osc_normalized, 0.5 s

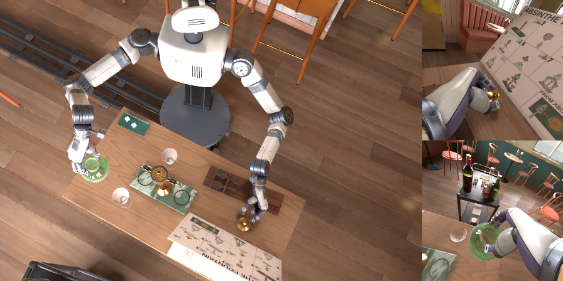R 658 -258 1046, 11 26 -96, 92 -39 0, 47, tips 15 15 124, 24 77 125, 6 78 125, -10 43 56, -22 41 51. L 674 390 810, 69 -45 -57, -54 -84 0, 16, tips 15 -25 124, 15 -69 125, 7 -43 74, -10 -40 66, -22 -39 59. Base. Camera 987 220 2407, -36 -4 -93, -21 98 5

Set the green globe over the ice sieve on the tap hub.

[-0.070, 0.521, 0.470, 0.004, -0.003, 0.412, 0.33, 0.000, 0.000, 0.000, 0.000, 0.000, 0.000, 0.000, 0.000, 0.000, 0.000, 0.000, 0.000, 0.000, 0.000, 0.000, 0.000, 0.000, 0.000, 0.000, 0.000, 0.000, 0.66, 0.000, 0.000, 0.000, 0.000, 0.000, 0.000, 0.000, 0.000, 0.000, 0.000, 0.000, 0.000, 0.000, 0.000, 0.000, 0.000, 0.000, 0.000]
